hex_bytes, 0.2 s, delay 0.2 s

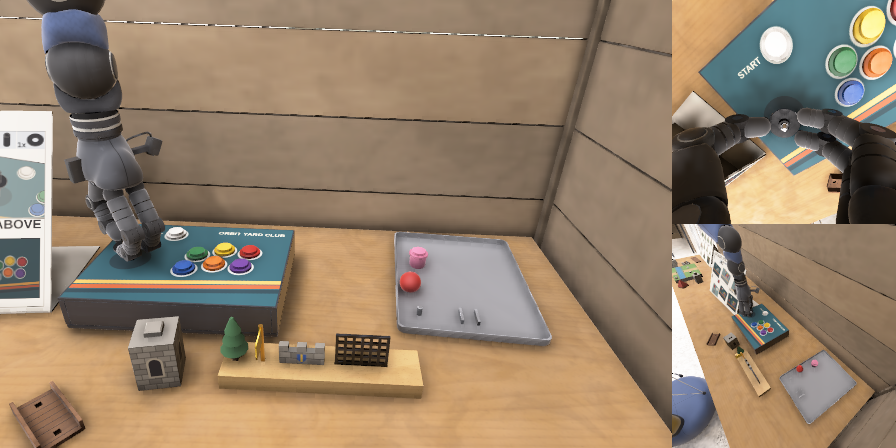R -311 361 595, 2 100 2, 75 0 -66, 30, tips 0 -28 158, 15 24 160, -15 25 160. Base. Camera 443, 1 47 88, 100 -3 0

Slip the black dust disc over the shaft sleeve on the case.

8068038717FF7DE801E6E800800800800800800800800800800800800
